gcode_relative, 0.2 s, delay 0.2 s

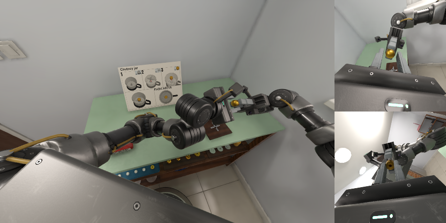R 488 -133 326, -58 72 39, 18 57 -80, 21. L 474 -117 333, 68 -66 -32, -71 -49 -51, 36. Base. Head 18 49. Camera 125 24 620, 62 20 -75, 31 -95 0

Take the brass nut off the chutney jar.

T1 G91 G1 X0.0 Y0.0 Z0.0 A0.0 B0.0 C0.0 S0.0
T2 G91 G1 X0.3 Y-0.2 Z-0.2 A0.0 B0.0 C0.0 S0.0
